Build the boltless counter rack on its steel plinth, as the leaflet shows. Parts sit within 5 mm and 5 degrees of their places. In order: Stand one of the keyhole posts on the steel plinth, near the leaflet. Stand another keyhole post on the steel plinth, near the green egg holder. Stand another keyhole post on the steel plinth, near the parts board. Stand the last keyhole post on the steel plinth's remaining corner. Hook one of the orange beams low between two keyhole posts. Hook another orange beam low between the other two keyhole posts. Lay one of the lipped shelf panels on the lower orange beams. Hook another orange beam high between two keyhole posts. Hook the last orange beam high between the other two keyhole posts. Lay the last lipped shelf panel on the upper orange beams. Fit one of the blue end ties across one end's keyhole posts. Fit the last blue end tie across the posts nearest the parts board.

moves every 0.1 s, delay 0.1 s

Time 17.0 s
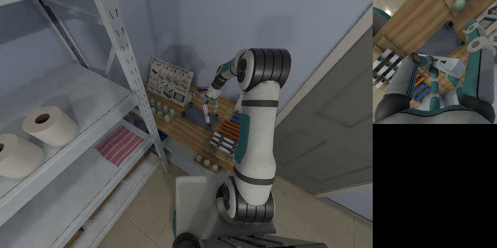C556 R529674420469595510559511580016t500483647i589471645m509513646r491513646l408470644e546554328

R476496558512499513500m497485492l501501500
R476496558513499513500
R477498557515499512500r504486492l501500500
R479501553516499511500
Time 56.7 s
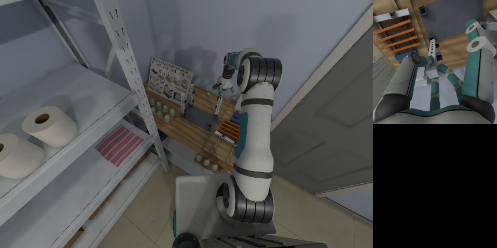C556 R558671430498600502522499598016t500483646i589471645m508513645r492513645l411471645e550565337

R500493499t499511494
R501490499t499511494
R501490499t499511494m499499500
R501493499t499511494
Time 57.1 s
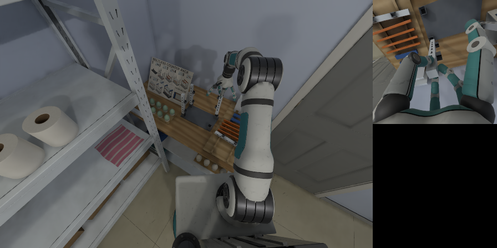C556 R558670430498600502522499598016t500483646i589471645m508513645r492513645l411471645e550564337

R500496499t499512494
Rt499512493
Rt499512493
Rt499512493
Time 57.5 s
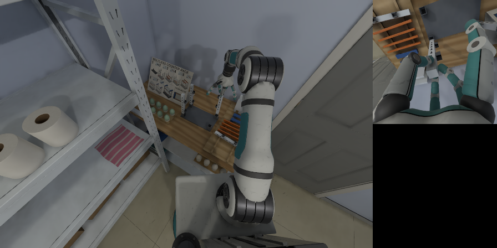C556 R558668431498600502522499598016t500483646i589471645m508513646r492513645l411471645e550564336

Rt499512494m500498499r505486492
Rt499512493
Rt499512493
Rt499512493m499499499r505485491
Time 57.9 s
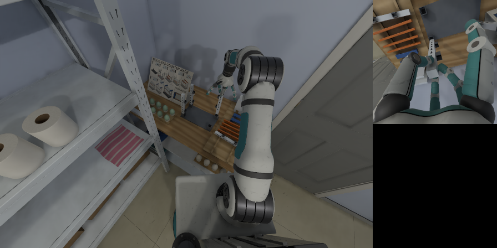C556 R558668431498600502522499598015t500483646i589471645m509512646r491513645l411471645e550564336

R501500497t499512494m499500500r505485492
R501502496t499512494
R500503495500501500500t499512493
R500503495t499512493r506485491
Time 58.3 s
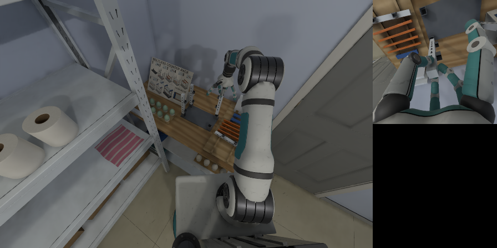C556 R558668430498600502522499598016t500484646i589471645m509512646r491513645l411471645e550564336

R500502495500501500500t498511493m500495497r505486492
R500503496t498511493
R500504497t498511494
R501505498t498511494m499500500r505485492
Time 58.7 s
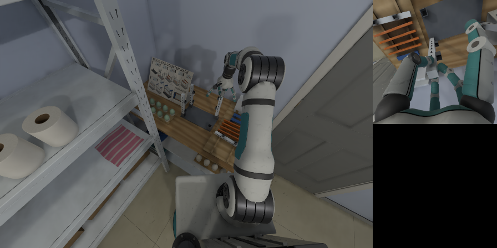C556 R558670428498600501523499597014t500484646i589471645m509509644r491513645l411471645e550563336

R501505499t499511494
R501505500t499511493m498501500
R501506499500500501500t499511494r505486492
R502508499t499510495r504487494
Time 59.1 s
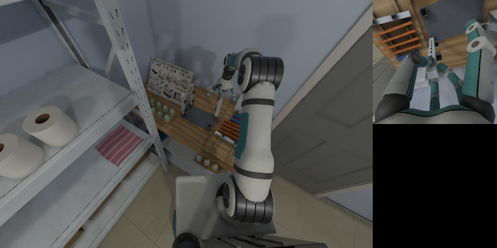C556 R558672429498600502523499597014t500484646i589471645m509509644r491513645l411471645e550564336

R500499499500500500500t499510495r504487493
R499497498t499510495m498500500
Rt499510494r507484490
Rt499510494m499500500
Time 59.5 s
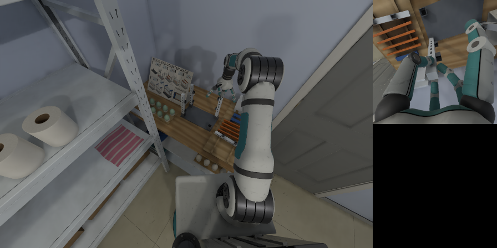C556 R558672429497600502523499597015t500484645i589471645m508510644r489513646l411471645e550564336

Rt499510494r508485490
Rt499510495m499500500
R500497498t499510495
R500491498t499510495
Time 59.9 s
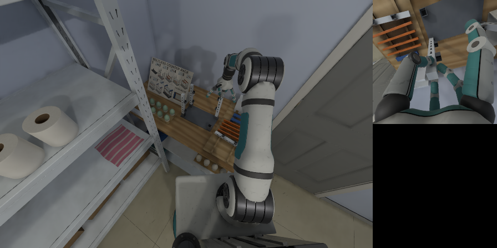C556 R558672429497600502523499597014t500484645i589471645m508510644r490513646l411471645e550564336

R500488499t499511494m498501499
R501491499t499511494
Rt499510494
Rt499510494
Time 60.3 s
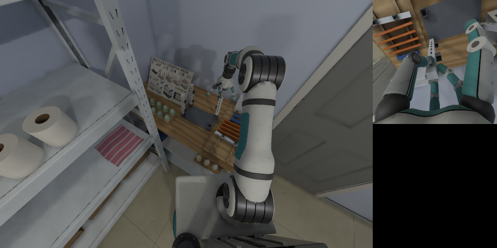C556 R558669428497600502523499597015t500484646i589471645m507511644r490513646l411471645e550562335

Rt499510495
Rt499510495
Rt499510495
Rt499511494r508485490
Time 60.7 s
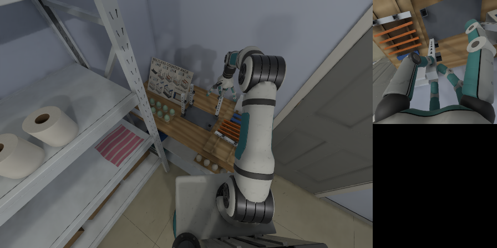C556 R558669428497600502523499597015t500484646i589471645m507511644r490513646l411471645e550562335

Rt499511494
R500499499t499511494
R501501500500498500500t499511494
R501504500500496500500t499511494
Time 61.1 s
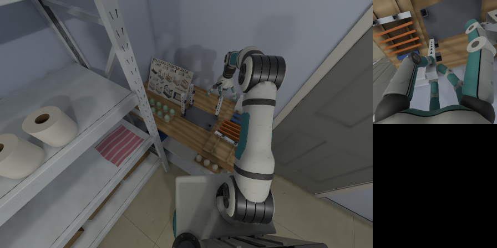C556 R558669428497600502523499597015t500484646i589471645m507511644r490513646l411471645e550562335

R502505500500496500500t499511494
R501505500500497500500t499511494
R501504499t499511494
R500504498t499511494r508486491
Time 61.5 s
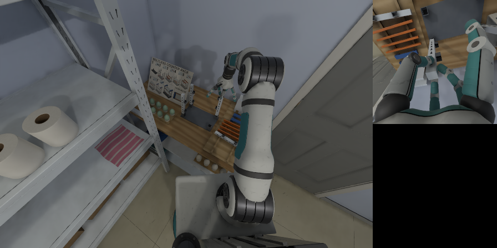C556 R558671429497600502519499598015t500484646i589471645m507511644r490513646l411471645e550564336

R500504498t499511494m499500500
R501505499t499511494
R501505499t499510494r508485490
R501504499t499510494
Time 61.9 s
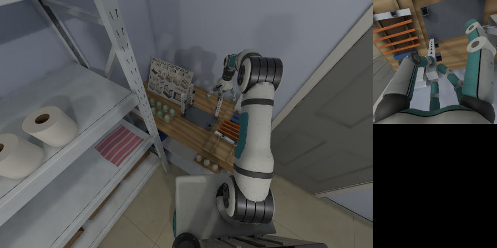C556 R558673429497600502518499598015t500484646i589471645m507511644r490513646l411471645e550565337

R501504498t499510494
R501505498t499510494
R501505499t499510494
R500504499t499510494
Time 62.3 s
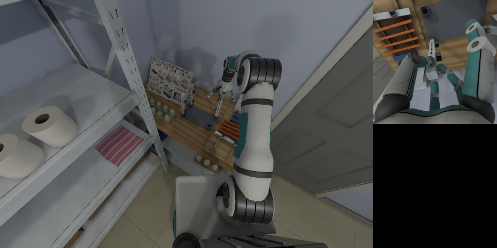C556 R558676429497600501518499598015t500484645i589471645m507511644r490513646l411471645e551566338

R500504499t499510494
R500504499t499510494
R501504499t499510495
R501504499t499510495
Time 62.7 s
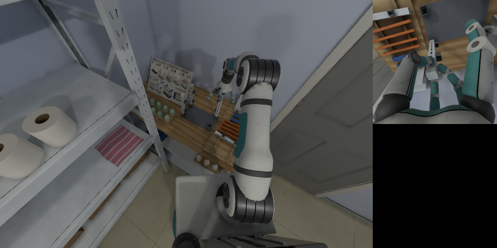C556 R558678429497600502518499598015t500484645i589471645m507511644r490513645l411471645e551567338

R501505498t499510494
R500505499t499511494r509485490
R500504499t499511494
R500502499t499510495r508486491
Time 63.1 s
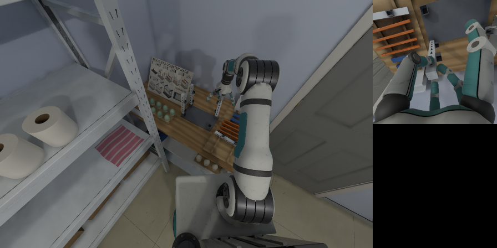C556 R558681429497600501518499598015t500484645i589471645m507511644r490513645l411471645e551568339

Rt499510495
Rt499510494r508485490
Rt499510494
R501499499t499508496r507488493
Rt500503499m499500500r503495498
Rt500499500m500501500r500501500
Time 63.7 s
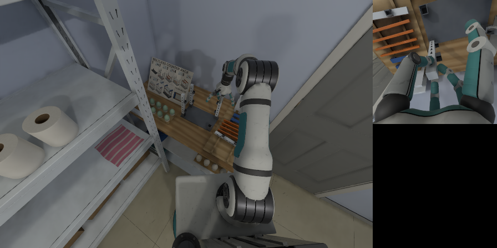C556 R558682429497600502518499598015t500484646i589471645m507511645r490513646l411471645e551569339

hold
Rt500499500m501501500r500500499
Rm501501500r499500500
Rt500498500m502503500r498502500
Rt500493500i507498497m505506501r496506500l493498497
Rt500491500i515495491m506508501r495507500l485495491
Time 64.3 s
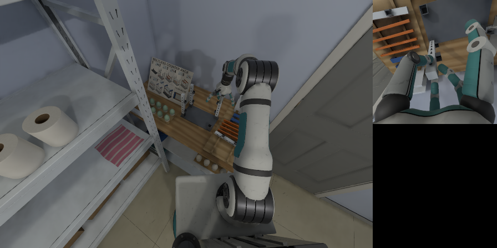C556 R558682429497600502518499598021t500481646i589471645m509514645r488516646l410471645e551569339

Rt500494500i516495491m506507501r497505500l483495489
Ri514496490m504504501l485495489
Ri510497492m502502501l490497492
R500498499i507498494m501501501r500501501l494498495
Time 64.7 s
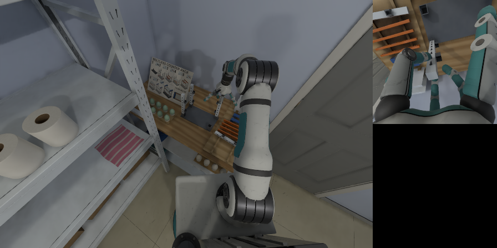C556 R558682429497600502518499598037t500474646i606465635m515521646r485521646l392465633e551569339

R500492499l497499497
R501484499i503499498
R501479499l499500499
R501479498
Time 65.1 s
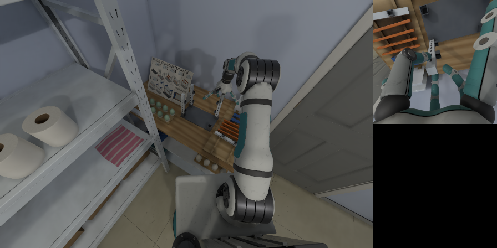C556 R558678429497600502518499598038t500473646i613463629m516522647r484522647l388464630e551567338

R500480499
R500482499
R500488499i502499498
hold
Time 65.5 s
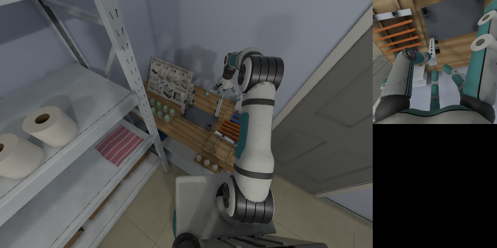C556 R558670429497600502518499598038t500473646i611464631m516522647r484522647l387463629e550564336

hold
hold
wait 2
R503494491499492500500m499499500r501498500
R505490483497482499500t500504501m497496500r503495500
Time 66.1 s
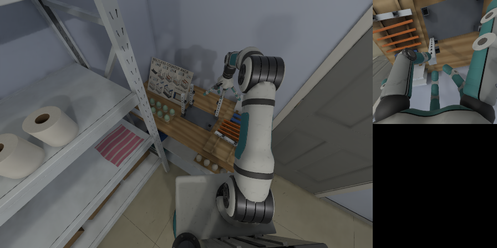C556 R558670429497600502518499598038t500473646i613463629m516522647r484522647l387463629e550563336

R507487476496473499500
R508489472496467499500t500504500
R508495472497464499500t500503498i499501501m498497498r503496498l501500501
R507502474497463499500t500501500m500499500r500500499l500499500
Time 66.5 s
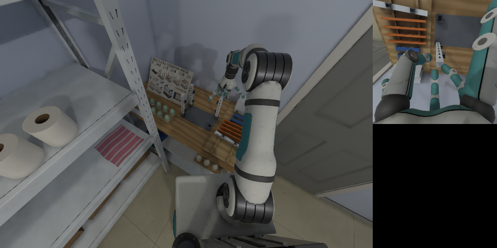C556 R560665420499600496481504598029t500477647i613463629m513518647r487518647l387463629e551558331

R506508477497463500500l500499500
R505513478497463500500i501500499r499501501l500501500
R505518477498463501500l500501500
R505519476498463501500
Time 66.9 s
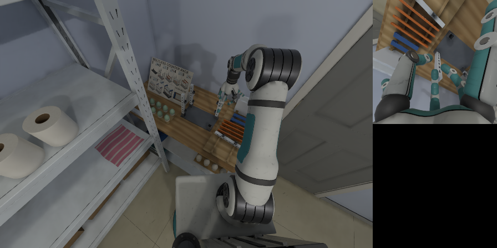C556 R563669410503600493433507574028t500478647i612464630m513517647r487517646l387463629e551554327

R506520475497463501500
R505522473497463502500
R506525472497463503500
R506526472497463503500
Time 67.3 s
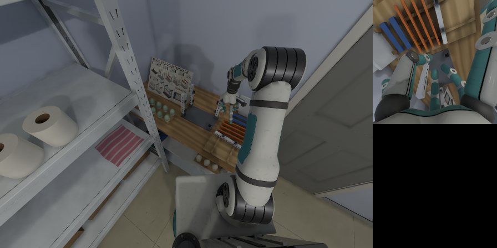C556 R565677401505599491406508534028t500478647i613464629m513517647r487517647l387464629e551552326

R505527474497463502500
R503529476497463502500
R502532479498463502500
R500535481499463502500
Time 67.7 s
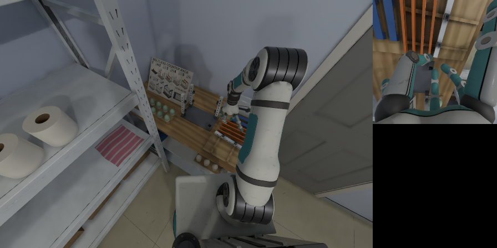C556 R567690389507599490404503472028t500478647i613464629m513517647r487517647l387464629e552553326

R498540485499465502500
R497544488500469502500
R498539492500479502500
R500529495500489501500
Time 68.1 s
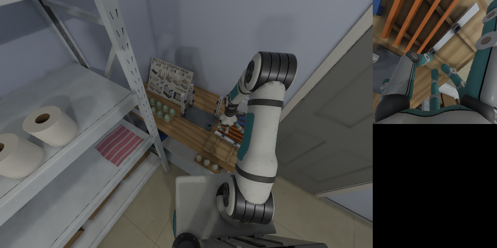C556 R566705383508599491426500432028t500478647i613464629m513517647r487517647l387464629e553560333

R500515498501496500500
R500504499
hold
hold
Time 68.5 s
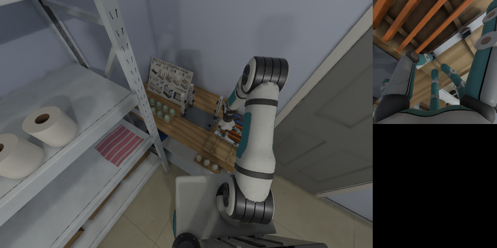C556 R566716381508599493438500422028t500478647i613464629m513517647r487517647l387464629e553564336

hold
R501511501
R500522502
R500524501
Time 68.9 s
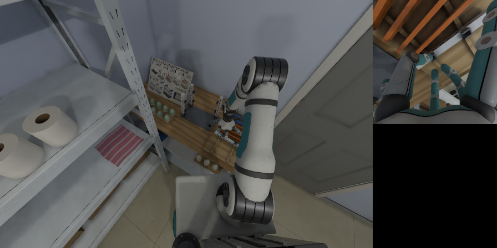C556 R566717382508599493438500422028t500478647i613464629m513517647r487517647l387464629e554566337

R500519500
R500515499
R500513498
R501508499
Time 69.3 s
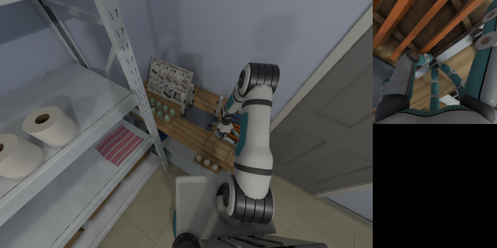C556 R566726382508599493438500422028t500478647i613464629m513517647r487517647l387464629e554573342

hold
R500500499
hold
hold
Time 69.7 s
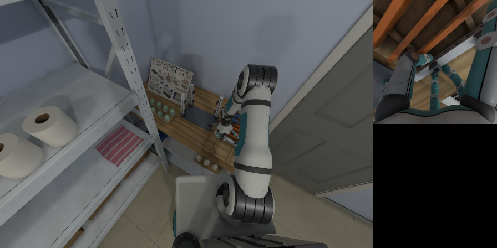C556 R566729382508599493437500422028t500478647i613464629m513517647r487517647l387464629e554574343

R501499499
Rt500504500m498497500r502497500
Rt500505500m497496500r503496500
Rt500506500m497496500r503495500
Rt500501500m496496500r504495500
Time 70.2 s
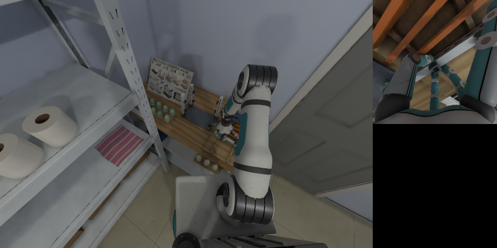C556 R566729382508599493438500422022t500481647i613464629m512515647r489515647l387464629e554574343

Rt500504498i499500501m498498498r502497498l501500501
Rt500507496i494502505m497496497r503495496l505501505
R501493498m499496497r502496496l506502505
R504482497499500499500t500508496i494502505m498495498r503494497l506502505
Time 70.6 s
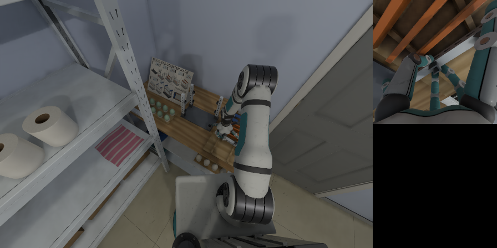C556 R566729382508599493437500422020t500482647i612464630m510515647r490514647l388464630e554574343

R506474495499500498500i494502505m499495498r502494498l506502505
R508471493498500498500i494502505l506502505
R511467491497500496500i494502504m499494498l506502505
R515462488495500494500i494502504r501495498l506502504
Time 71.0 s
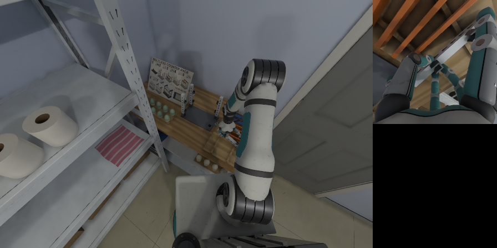C556 R569718380511599491437500422019t500482647i603467637m509514647r491514647l396467637e554567338

R519461484493500491500i494502504m500494498l503501502
R523463481490500489500i494502504
R524469481490500488500l502500501
R522476483490500488500
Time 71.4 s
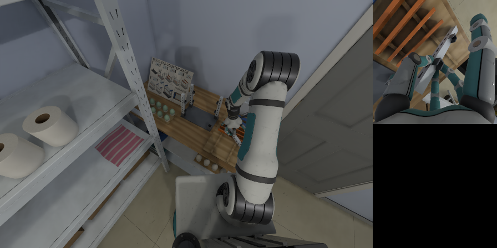C556 R578702373524595480437500422018t500482647i596469642m510513647r491514647l401468640e554558331

R516484487492499490500
R508493493r500494498l502501501
hold
R500499499
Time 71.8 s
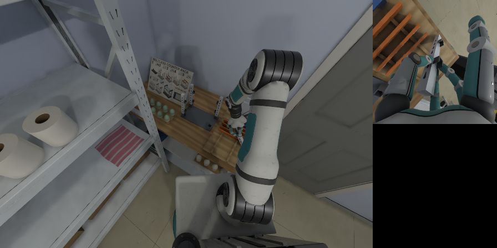C556 R583697369534590473438500422018t500482647i595470643m510513647r491513647l404468642e553556329

Rm500495498r500494498l502501501
R500492499t500513494i501499499m498491496r502491496l501500500
R500480499t500519489i500500499m494487492r506486492
R500469499t500522487i499500500m493485490r507484490l502501501
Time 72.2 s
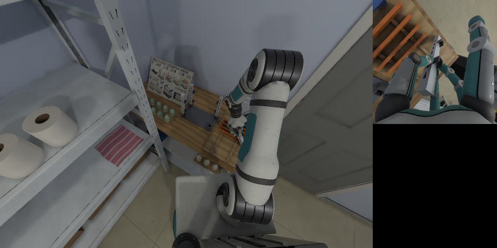C556 R583694368534590473438500422017t500483647i595469643m510513647r491513647l406469642e553555328

R500464499500501500500i497501502l503501502
R497466502503509498500i496501502l504501502
R492472508508521495500t500521487m494486492l504501502
R486482512513530493500
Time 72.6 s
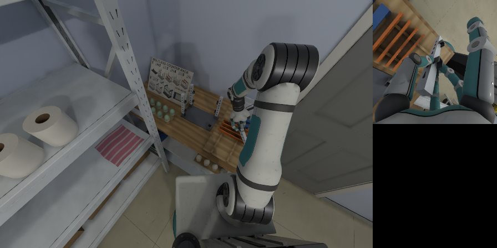C556 R582681370534590473431504428016t500483647i591470644m509512646r491513646l409470644e551548321

R484491514514534493500
R483497514514536493500i499500501r505484491
R483499515514537493500
R483499514514537493500
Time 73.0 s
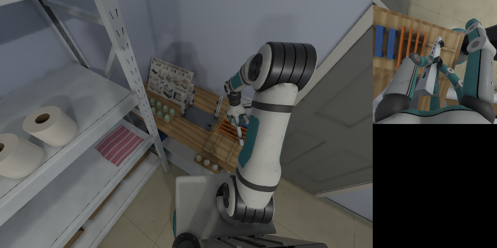C556 R575677376530592476407524473016t500483647i590471645m509512646r491513646l410471645e549547320

R483496515514537494500
R482494515514538495500m495485492r504484491
R482493515514538495500
R481494515513538495500
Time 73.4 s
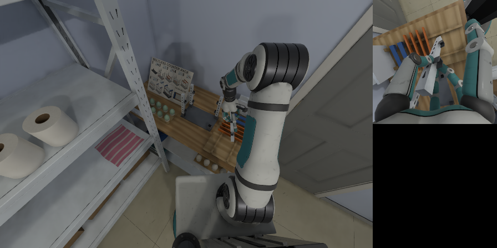C556 R567676383526594479411532532016t500483647i589471645m509512646r491512646l410471645e547548321

R481495516513538496500
R481496516512538496500
R481497516512538496500
R481497515511538497500
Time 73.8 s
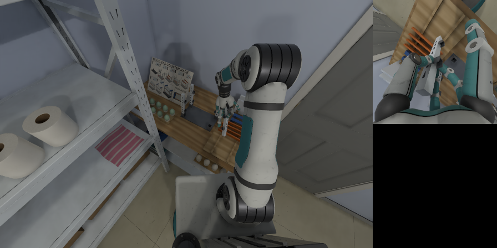C556 R558674390522596483445526579016t500483647i589471645m509512646r491512646l410471645e544549322

R482495515511539498500
R483494514511539498500
R483492514510539498500m496485492r503483492
R483493514509539499500
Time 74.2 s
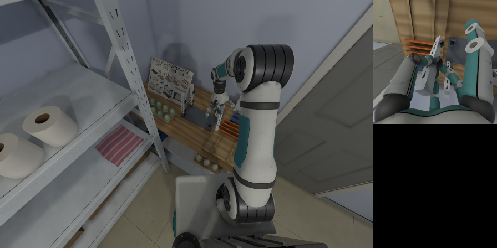C556 R550673397517598488499513599016t500483647i589471645m509512646r491512646l410471645e542550323

R484496514509538500500
R487504511508532500500
R491513507505523500500
R495515503503513500500
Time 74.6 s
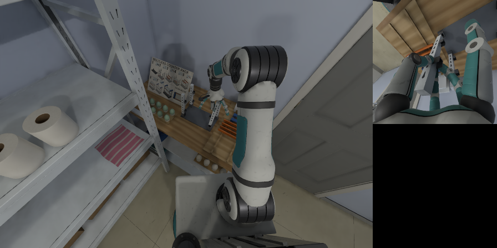C556 R544673403513599491548502588016t500483647i589471645m509512646r491512647l410471645e540551325

R499508501
Rm497485492r503483491
hold
hold
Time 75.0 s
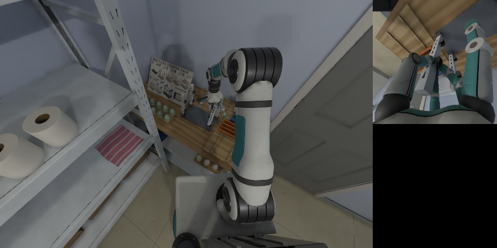C556 R543677404512599492554500584016t500483647i589471645m509512646r491512647l410471645e540553327

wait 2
R502500498500499500500
R504502497500497500500
R505503497500496500500
R504503498500496500500t500522486m498485492r502483491
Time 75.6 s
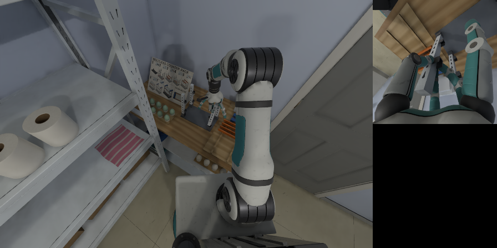C556 R543677403513599492552500585016t500483647i589471645m509512646r491512647l410471645e540553327

R503504498
R502504498
R501504499
R500504500
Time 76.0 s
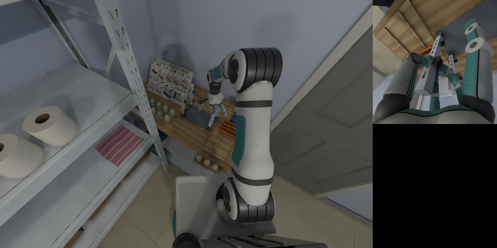C556 R544679403513599493549500587016t500483647i589471645m509512646r491512647l410471645e540554328

R499504500500499499500
R498504500499499499500
R498504501499500499500
R498503501499500498500m499485493r501483491
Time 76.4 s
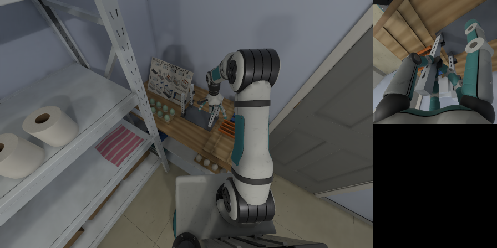C556 R544681403514599493548500587016t500483647i589471645m509512646r491512647l410471645e540555329

R498503501499500498500
R498503501499500498500
R498504501499500498500
R499504501499500499500
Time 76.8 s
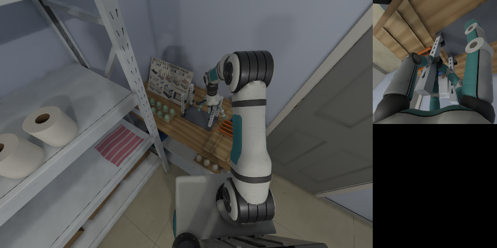C556 R542684404517598491549500587016t500483647i589471645m510512646r491512646l410471645e538558331

R500504500
R501504499
R501504499
R501505499
